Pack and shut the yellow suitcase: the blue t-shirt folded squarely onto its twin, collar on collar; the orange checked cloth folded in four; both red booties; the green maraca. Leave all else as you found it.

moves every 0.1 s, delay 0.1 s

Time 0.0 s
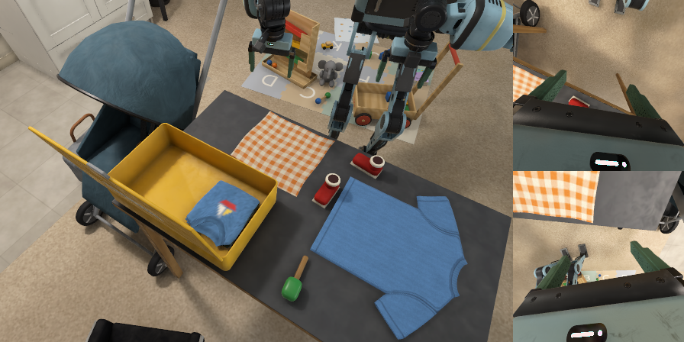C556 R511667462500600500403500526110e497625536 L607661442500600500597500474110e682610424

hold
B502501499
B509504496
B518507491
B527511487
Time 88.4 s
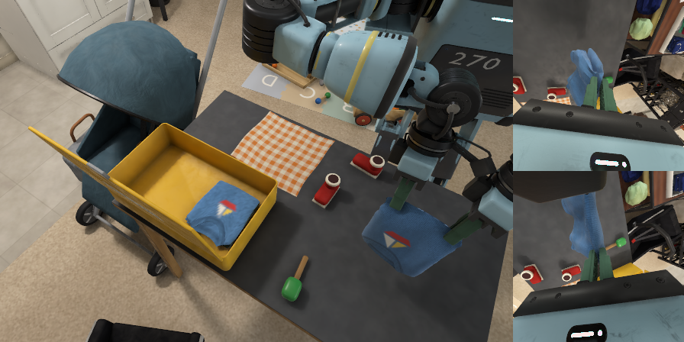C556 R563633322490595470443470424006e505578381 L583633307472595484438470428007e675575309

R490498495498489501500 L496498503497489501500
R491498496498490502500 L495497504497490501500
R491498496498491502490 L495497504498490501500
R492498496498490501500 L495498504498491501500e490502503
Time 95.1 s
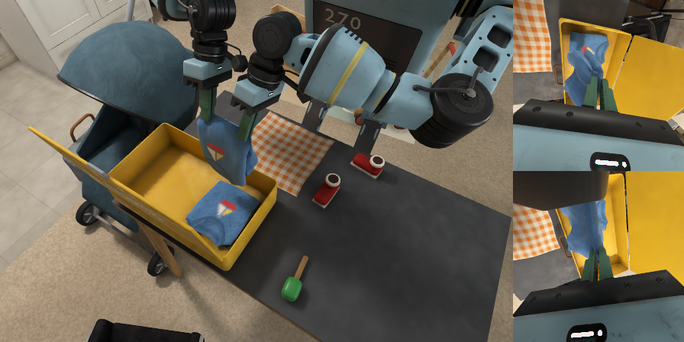C556 R471631377488592463452462421005e436578462 L492631363471592475446462425007e577595344

hold
hold
R498500495 L498500496
R496500491499499501500 L496500491499500501500
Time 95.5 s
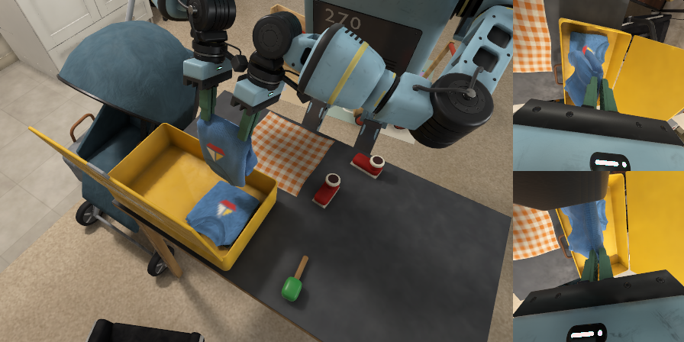C556 R471631377488592463452462421005e436578462 L492631364471592475446462425007e577595344

R495501488498499501500 L495501488
R495501487 L496502487499499501500
R495502487498500501500 L495502487498500501500
R494502486 L494502486498500501500
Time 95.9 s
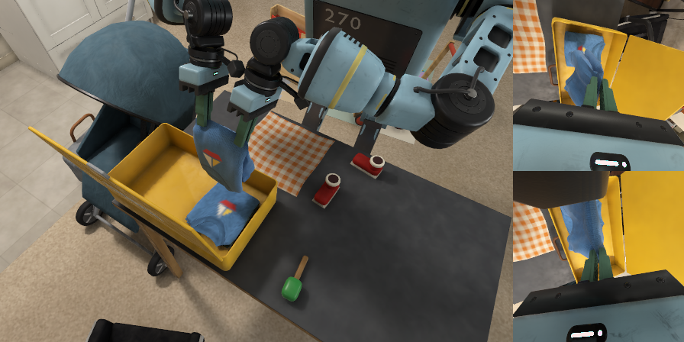C556 R469631373488592462453461421005e437579460 L490631359470591473447461425007e577595344

R494503485498500501500 L494502485498500501500
R494503484498499501500 L494503484498500501500
R493504484498499502500 L494505484498499501500
R492505484498500502500 L493506484498499501500
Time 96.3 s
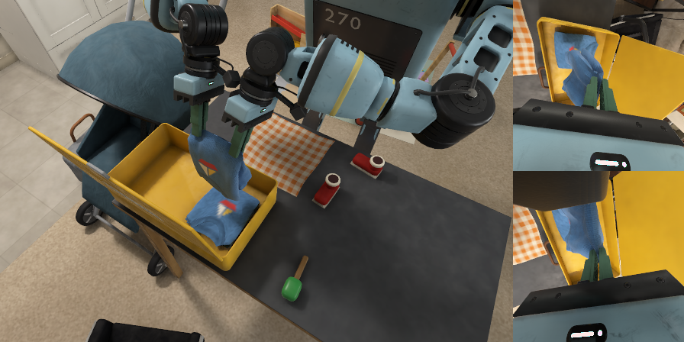C556 R467633366487590459454458422005e437580456 L488632353468590471447458426007e577594344

R492506484498500501500 L492506484498500502500
R492506484498500501500 L492506484
R492507484498500501500e503501491 L493507484499500501500
R492507484498500501500 L493508485498500501500
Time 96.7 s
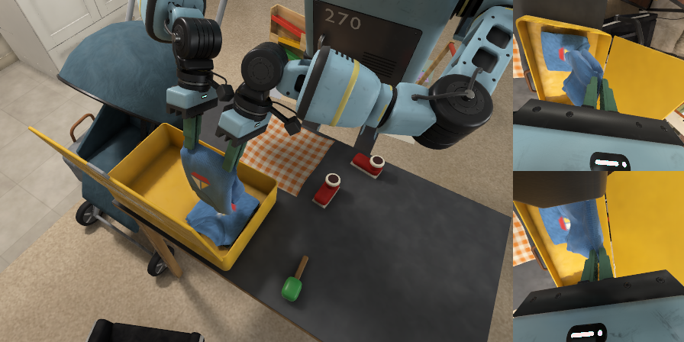C556 R463635359485589457455455423005e438582452 L484635346467589468449455427007e577595345

R492507485498500501500 L492508485498500501500
R492508485498500501500 L491508485498500501500
R492510486498500501500 L492509486
R492511486498500501500 L492511486499500501500
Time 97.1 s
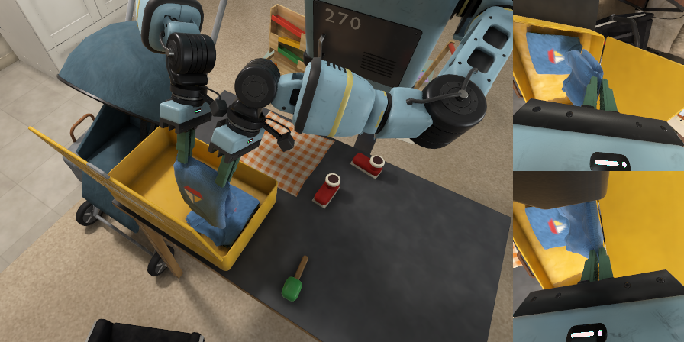C556 R459638353484588455455453424005e440583448 L481639339466588466449453428007e575596346

R492512487 L493512486499500502500
R493514487499500501500 L493514487
R493514488 L493515488498499501500
R493515489498500501500 L493515489
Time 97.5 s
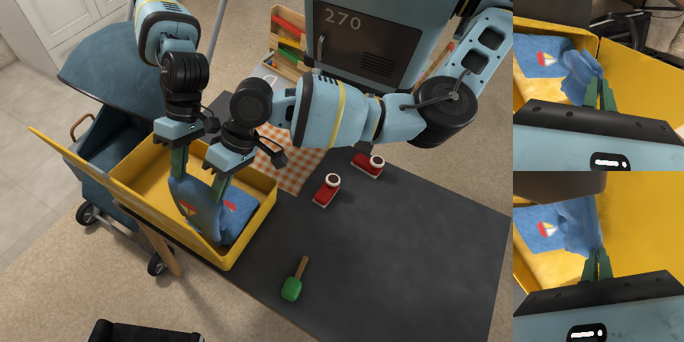C556 R456644347483587454456451425005e441586445 L477644333465587465450451428007e574599348

R494515489 L494515489
R495515490499500501500 L494514490499500501500
R494514491499500501500 L495514491
R495513492 L495514492
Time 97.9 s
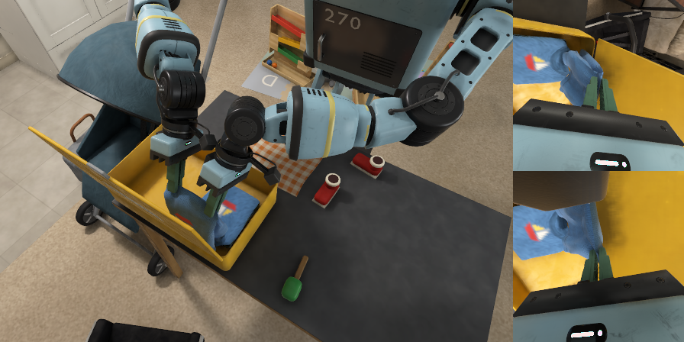C556 R453651342482586452456450426005e443590441 L474650328464586464451449429007e571601351

R495512493 L496513493499499501500
R496512494499500501500e503503495 L497511494
R498507496 L498506496
hold
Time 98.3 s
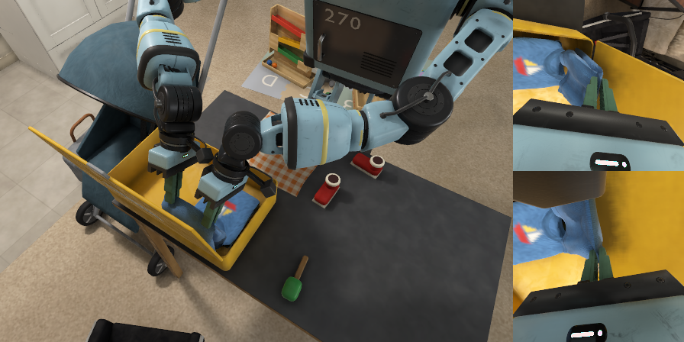C556 R451656339481586452457449426005e445593439 L472656325464585463452448429007e569603353

hold
hold
hold
hold
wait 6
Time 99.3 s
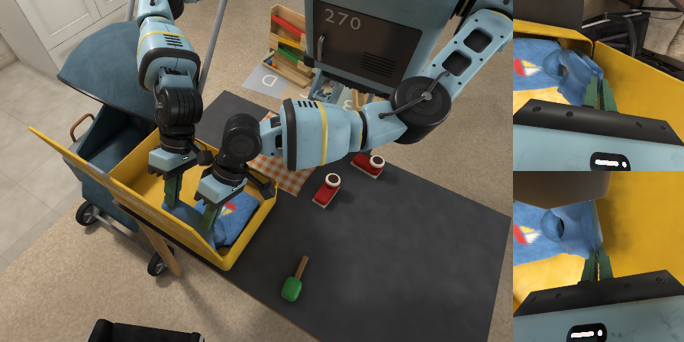C556 R451657338481585451457448426005e445593439 L472657325464585462452448429007e569603354

R500503500 L500503500
R500506500 L500506501
R501508501 L500509502
R501508502 L501509502
R502509504 L502509503
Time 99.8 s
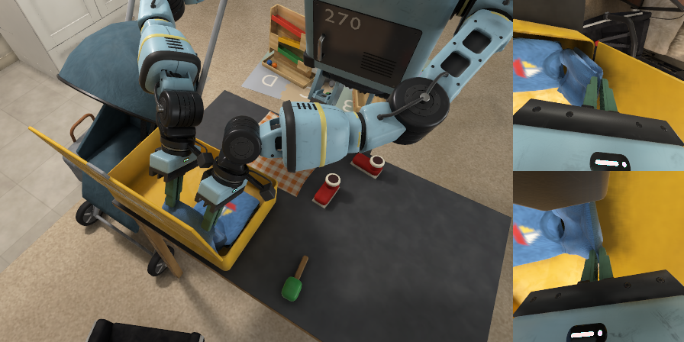C556 R451659339481585451457448426005e445594438 L472659325464585462452448429007e569604354

R503509505 L503508504
R504508505 L504508506
R504507506 L505507507
R504506507 L504506507
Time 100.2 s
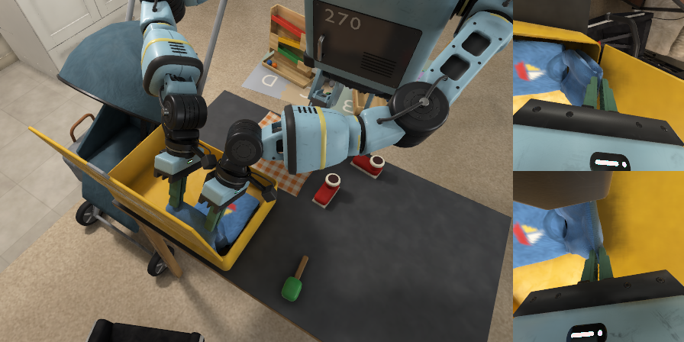C556 R452663341481585451457448426005e445596440 L473663327464585462452448429007e570607354

R504505507 L504505506
R503503504
L501501501
hold
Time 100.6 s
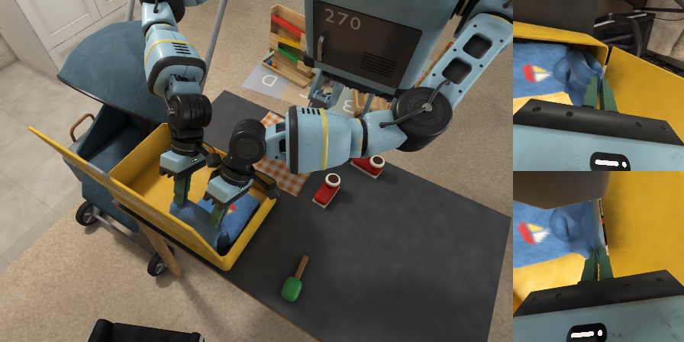C556 R454665343481585451457448426005e444597441 L475665329464585462452448429007e572608353

hold
hold
R501501503 L501501503
R503503506499500500500 L503503506
R505504508 L505504508499500501500
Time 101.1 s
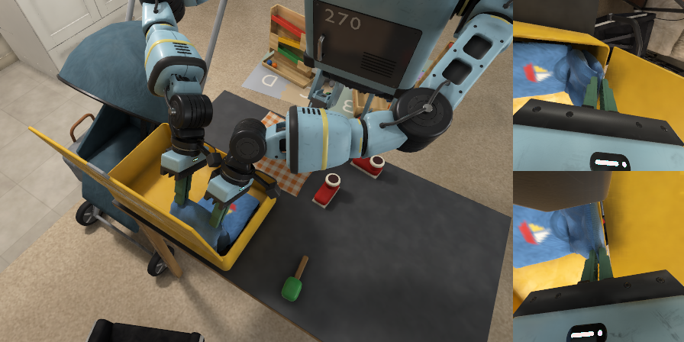C556 R454665344481585451457448426005e444597441 L475665330464585462452448429007e572609353

R506504509 L506504509
R507504510499500501500 L507504510499500501500
R508504512 L507504511e507502495
R508504514498500501500 L508504513499500500500e507501495
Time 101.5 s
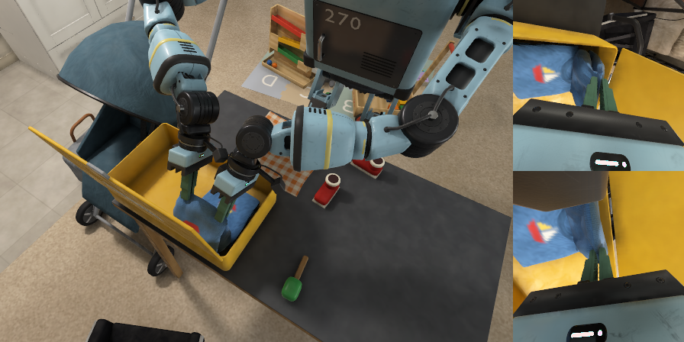C556 R457667348480584450457447427005e443598444 L478667335462584461453447430007e575611351

R509504515 L509504514499500500500
R509505515 L509505515
R509505513 L509505513
R507505512e498500506 L508505512
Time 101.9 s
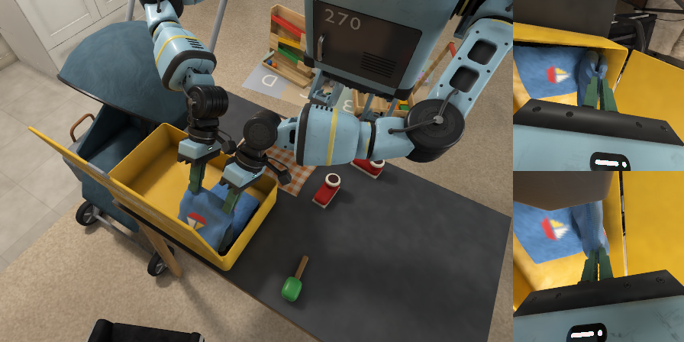C556 R461669354479583449458445428005e442600449 L482669341462584460453446430007e578612349

R506505511e498499506 L507505512500500500500
R506504510 L505505510
R506505509 L505505508
hold
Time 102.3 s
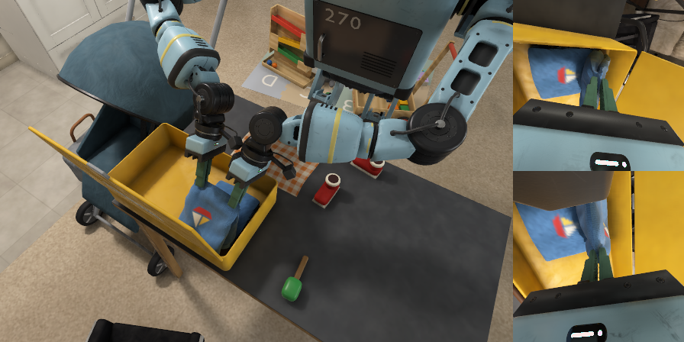C556 R464671359479583449458445428005e441600451 L485671345462584460453446430007e580614349

hold
R500500500 L500500500
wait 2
R502502503501500499500 L502502503501501499500
R504504506503500498500 L504503506502501498500
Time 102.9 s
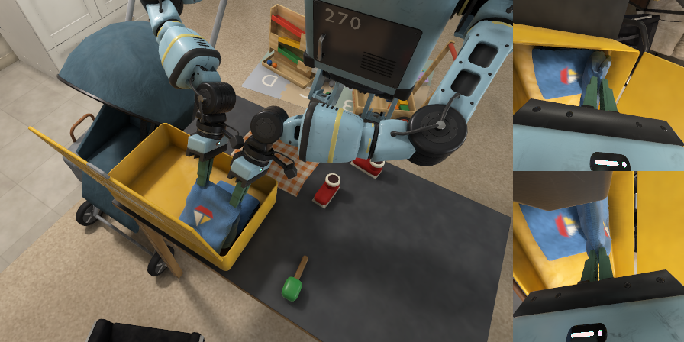C556 R464671359479583449458445428005e441601452 L486671346462584460453446430007e581615349

R505505508504500497500 L505505508504501497500
R505505509505500497500 L505506509505502496500
R505507510506500497500 L506507509505502496500
R506508510507500496500 L506507510506501496500
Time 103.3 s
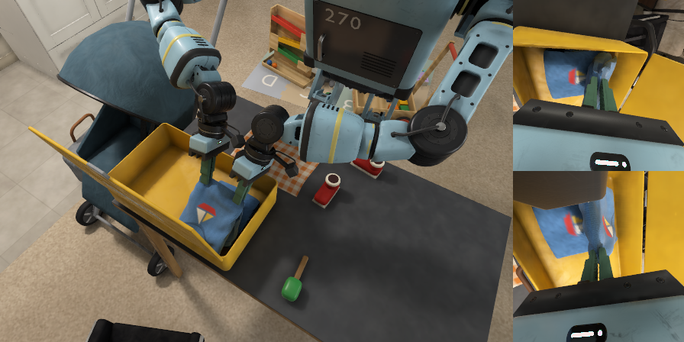C556 R466673363483587454455451425005e441601452 L488673349465587466449452429007e581615349

R507509510508500495500 L506509510507501495500
R506510510508500495500 L506511511508501494500
R506512510508500495500 L507512511508501494500
R506513510509500495500 L507512510508501494500
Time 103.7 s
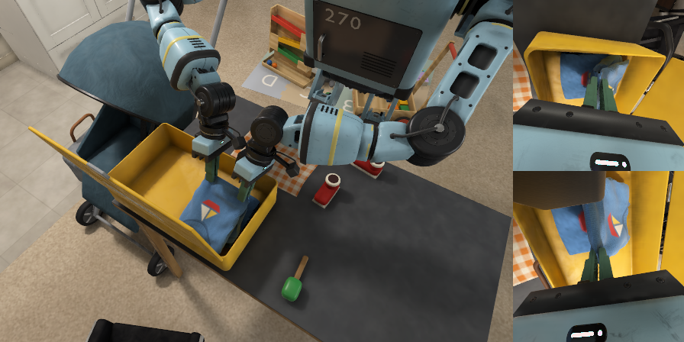C556 R469677367489592463453463420005e441601451 L490677353471593475445463425007e581617350

R506512509509500495500 L506512508508501495500
R505512508508500495500 L505512507508500495500
R504511507507500495500 L504511507508500496500
R503510505506500496500 L503510506507500496500
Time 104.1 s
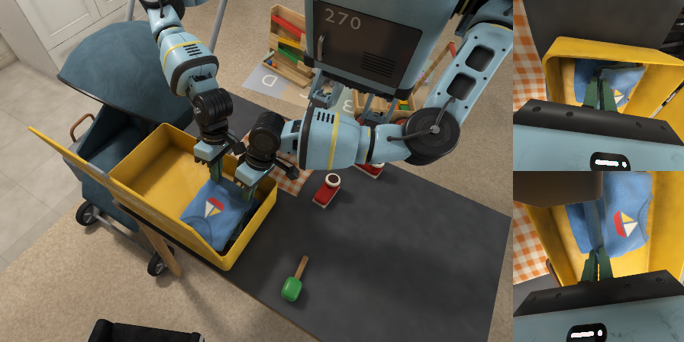C556 R472682371496597475450477416005e442602449 L493682357479597487442477422007e580619352

R502508504505500497500 L502509504505500497500
R502507503505500497500e502499494 L502507503504500497500
R501504502 L502504502
hold
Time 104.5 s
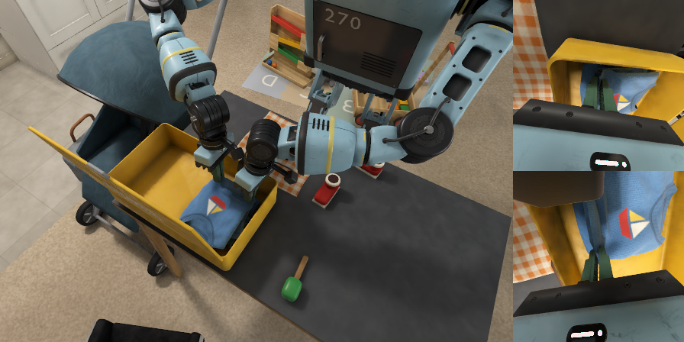C556 R473686373502599483449486415005e443603447 L494686359484599495440486421007e579620354

hold
hold
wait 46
R501502501501499499500 L501502501502499499500
R502504502503498499500 L502504502503499498500
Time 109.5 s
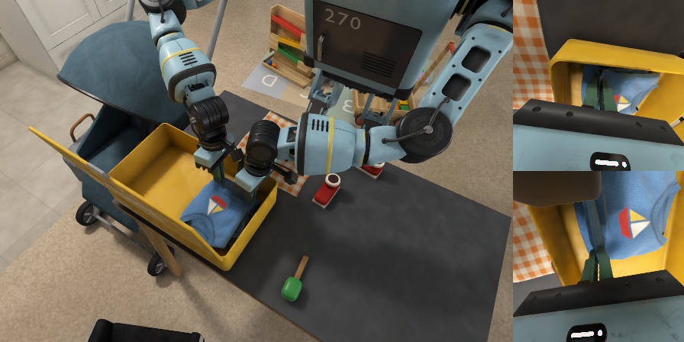C556 R473686373502599484449487415005e443603447 L494687359485599495440487421007e579621354

R503505502503498498500 L503505503503498498500
R503505501503498498500 L504505503503498498500
R503506501503499498500 L504506503503498498500
R502506501503499499500 L503506503503498499500
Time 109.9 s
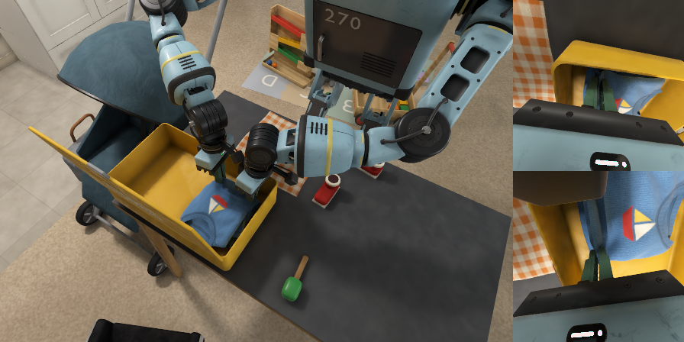C556 R474688373505599488451492413005e444604446 L496688360487599499442492419007e578622354

R501506502503498499500 L502506502503499499500
R501506502503498498500 L502506501502499499500
R501506501 L502506502502499499500
R501505500 L501505501
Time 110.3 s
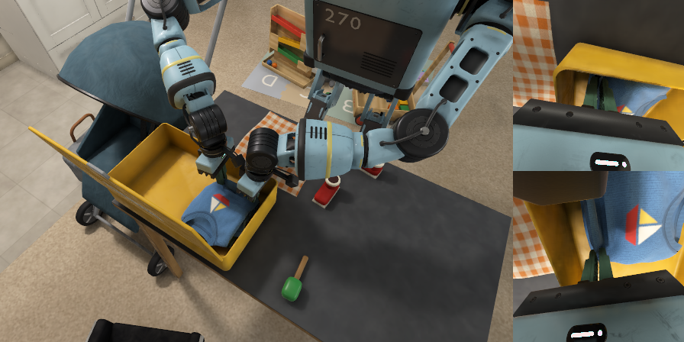C556 R475691374507599492453496412005e445605444 L497691361489599503444496417007e578623355

R500504500501500500500 L501503500
L501502500500500499500
hold
hold
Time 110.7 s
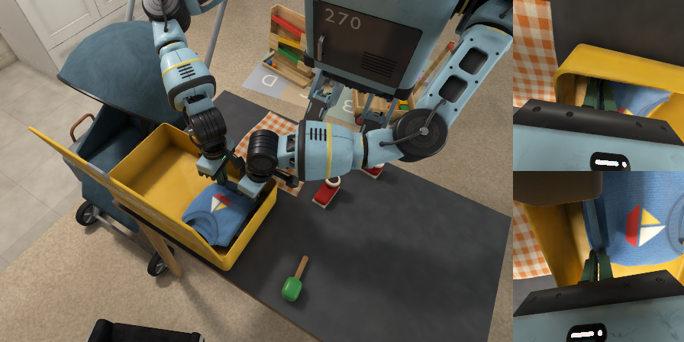C556 R475692374508599493453498412005e446606444 L497692362490599504444497417007e578623356

hold
hold
R499500500500500500513 L500501499500500500511
R499499499 L499500499
hold
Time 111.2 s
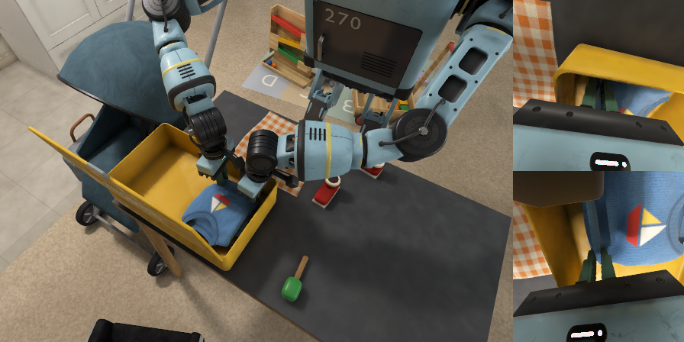C556 R475692374508599493453498412016e446606444 L497692362490599504444497417016e578623356

L500498499
R500497500 L500496500
R500493500 L500493500
R500490500 L500491500
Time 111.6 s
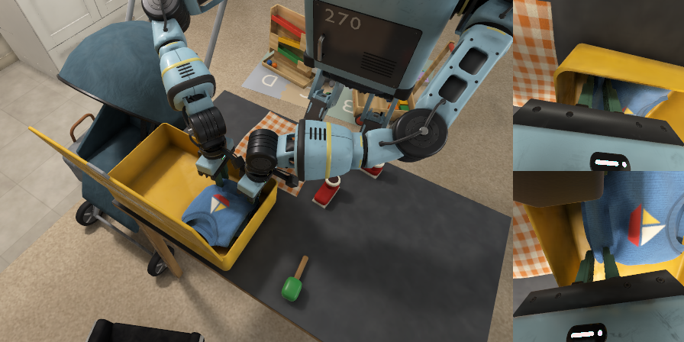C556 R475691374508599493453498412018e445606444 L497691362490599504444497417018e578623356

R501489501 L501489501
R501486501 L501486502
R501483501 L501483501
R501481503 L501481502500501500500
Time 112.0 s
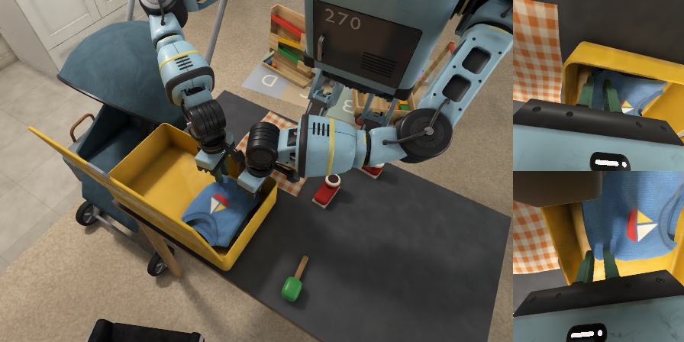C556 R475685374508599493453497412018e444603445 L497685362490599504444497417018e579621354

R502481504 L502480503500502500500e501489493
R503479504501501500500 L502479504501503499500e501488492
R503477505 L502477504501503499500
R503478506501502499500e495487504 L503478505501504500500
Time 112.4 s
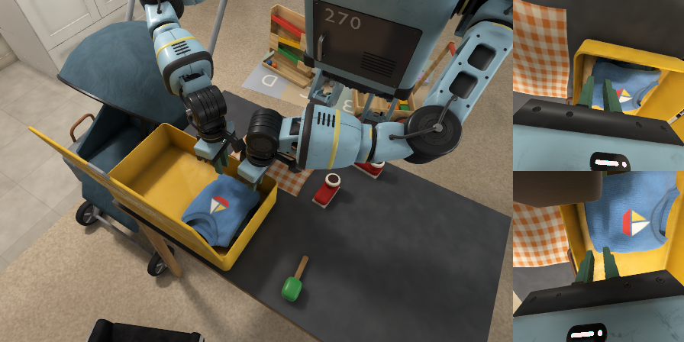C556 R476676376508599493453498412018e443599446 L498676363491599505441498419018e580617351

R503477505 L503477505500504500500
R504480506501501500500 L503480504500504499500
R503483505501501500500 L502482503501503500500
R502490502 L501490502500502500500
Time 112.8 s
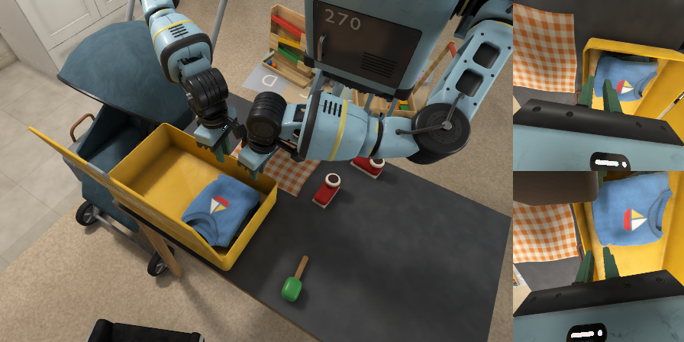C556 R478667378508599494451499413018e441594449 L499667365491599505437498423018e580613348

R501497501
hold
L500500500
hold
B496496500
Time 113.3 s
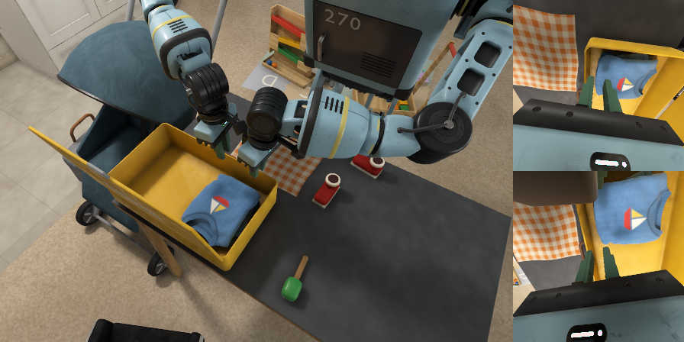C556 R478665379509599494451499413018e440593449 L499665365491599505436498423018e580612348

B489488499
B482479498
L499499504500500500500 B477473497
B474470496
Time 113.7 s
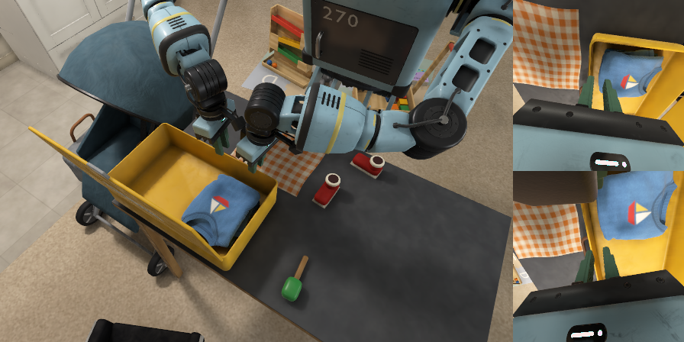C556 R476665384508600495450500413018e438593455 L498665371491599506436498423018e578612353

B474471496
B477474497
B482479498
B489487499
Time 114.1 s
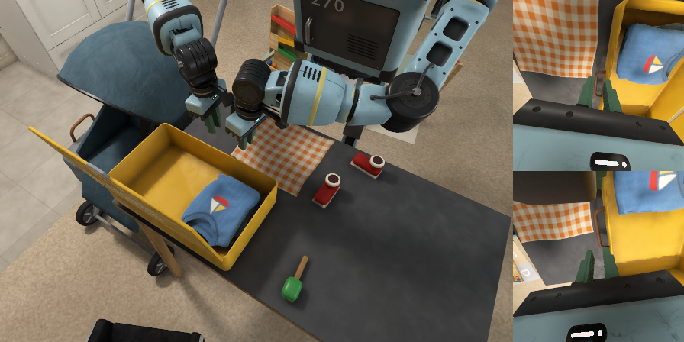C556 R470665402508599494449499414018e434593473 L492665389491599506435498424018e572612369

hold
hold
hold
hold
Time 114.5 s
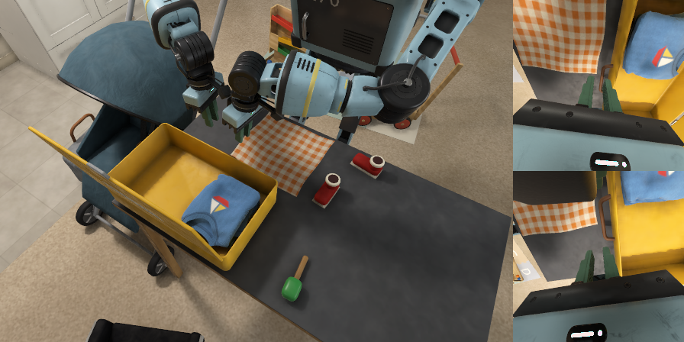C556 R469665406508599494449499414018e432593477 L490665393491599506435498424018e571612374

hold
hold
hold
L502500499500501500500
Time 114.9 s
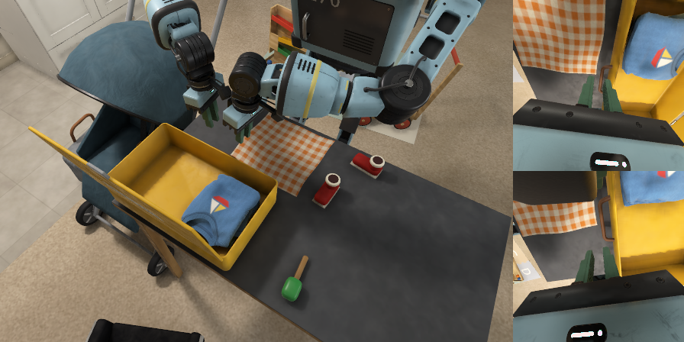C556 R469665406508599494449499414018e432593477 L490665393491599506435498424018e571612373

R501499500 L509499496499506500500
R502499500501501501500 L517499492498512499500
R504499500 L522499491498515499500
R505499500 L522499492499515499500
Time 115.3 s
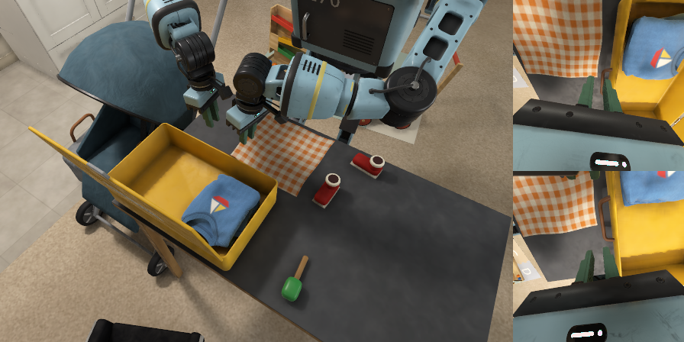C556 R469665406508600495449500414018e432593477 L494665391492600505428498430018e574612371

R505499502 L521500493499515499500
R504499503501501501503 L520500494498515499503
R505500503 L520500495498514499500
R506500502 L519500496498514499500
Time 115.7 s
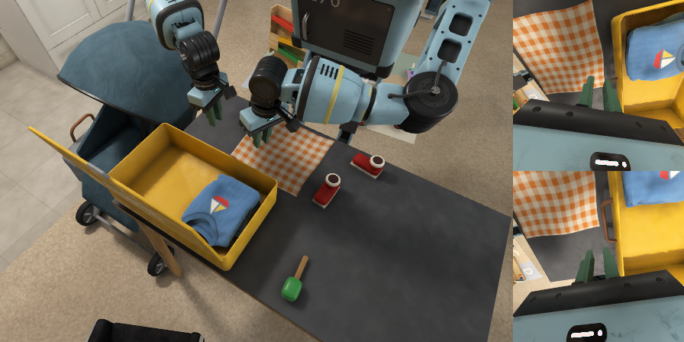C556 R471665407507600496448500415020e433593476 L503665388494600504414497449020e581611366

R506500503500500501500 L518500497499516499500
R506500504501500501500 L517500499499517499500
R508501505501501501500 L517501500499517500500
R509502506 L517502501499518500500
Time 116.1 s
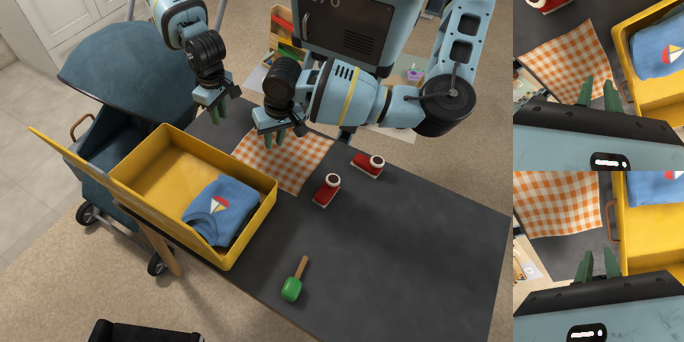C556 R474665408506600496448500415021e433593475 L511665386496600503405497470021e588610363

R510503508501500501500 L518503502499518499500
R511503509501500501500 L518503503499518499500
R512504509 L518503505500518499500
R512504510500500501500 L519504505500518499500
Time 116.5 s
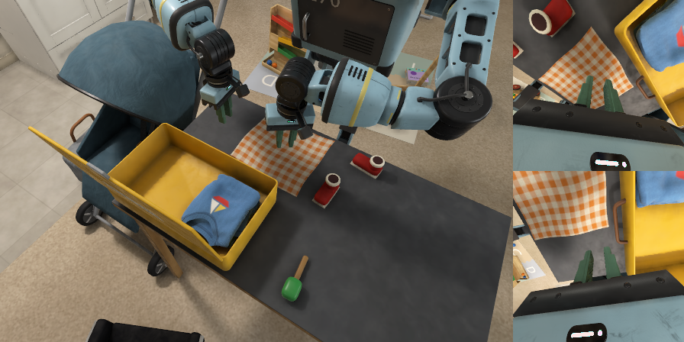C556 R478666411504600498447500415021e433594474 L519666387497600502400497497021e594609361

R513505511 L519505506499518500500
R513505512501500501503 L518505507499518500503
R513505513 L518506508499518499500
R513506513501501501500e502501497 L517506508499518499500
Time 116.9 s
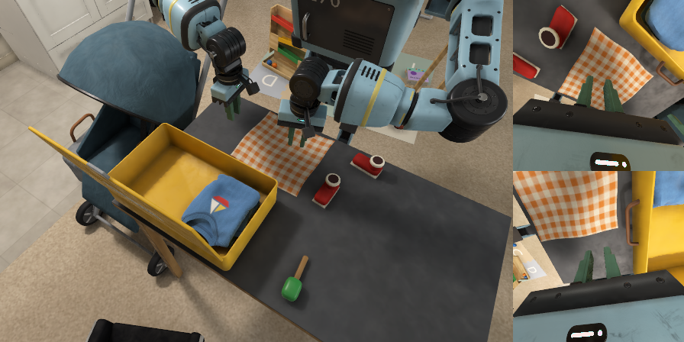C556 R484668416503600498447500415023e434595474 L527668390498600502403497525023e600609359

R513507513 L516506508499517499500
R513506512 L516506509500517500500
R513506512501500501500 L515507509500518500500
R512506512 L514506509499518499500
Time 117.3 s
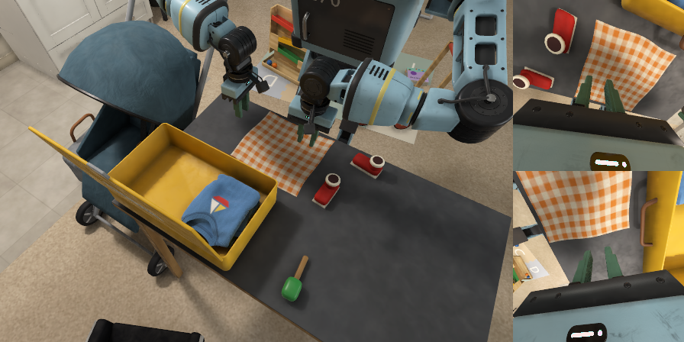C556 R490671421502600499446500416024e435597473 L534670393499600501413498549024e604609358

R511506511 L512506510499518499500e502497498
R510506511 L511506510499518500500
R511506512501500501500 L510506510500518500500
R511507512 L510507511500518500500
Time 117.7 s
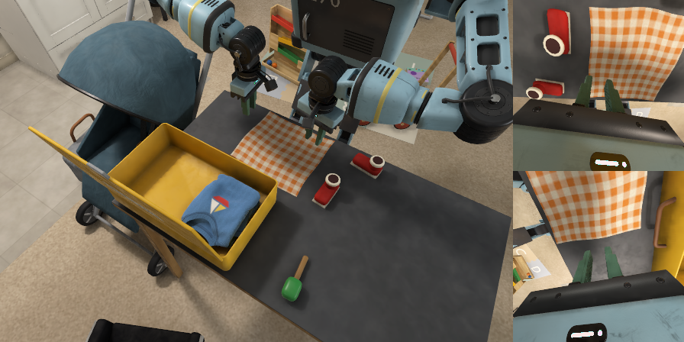C556 R495673426501600499446500416024e435600472 L540673397499600500430500572024e606609358

R511507512500500500500 L511508511500518500500
R510507512 L511507512500518499500
R511508513 L510508512500518499500
R511509513e503506497 L510509512500518500500
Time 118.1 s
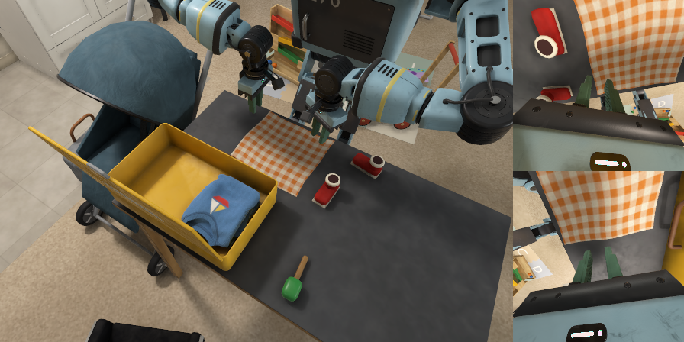C556 R500676431500600500446500416024e436603472 L545676402500600500452500588024e607610358

R511509513 L511509512500518500500
R511508512 L510509512500518500500
R510509513 L509509512500518500500e498500500
R510510512 L509509512500518500500e498499500
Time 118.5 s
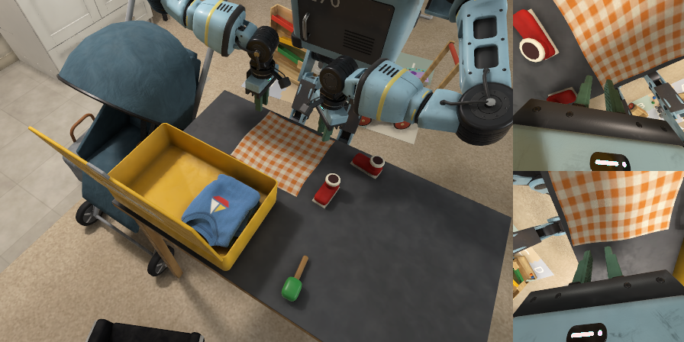C556 R504680437500600500446500416024e438606471 L549680407500600500478500598024e607611358

R510510511 L509509510500518500500e498501501
R509510510 L509510510500518500500e498502501
R508510510 L507510510500517500500
R507509509 L506510508500517500500
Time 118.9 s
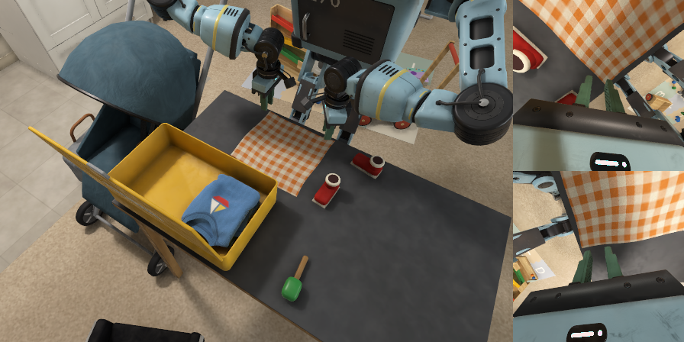C556 R509684442500600500446500416024e440611470 L553684412500600500505500600024e606611359

R506510508 L506511507500518500500
R505510506 L505510507500518500500
R504510504 L503510505500516500500
R503510503 L503510503500514499500
